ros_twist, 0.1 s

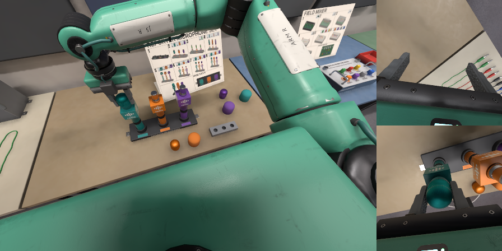R 476 111 219, 1 0 -100, -8 -100 0, 42. L 447 460 298, -1 0 -100, -60 80 1, 110. Base. Camera 115 -18 567, 48 -15 -86, -30 -95 0

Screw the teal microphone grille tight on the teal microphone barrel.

right_twist: {linear: {x: 0.001, y: 0.000, z: -0.005}, angular: {x: -0.01, y: -0.01, z: -1.05}}
right_gripper: {position: 0.033}
left_twist: {linear: {x: 0.000, y: 0.000, z: 0.000}, angular: {x: 0.00, y: 0.00, z: 0.00}}
left_gripper: {position: 0.110}
cmd_vel: {linear: {x: 0.000, y: 0.000}, angular: {z: 0.00}}
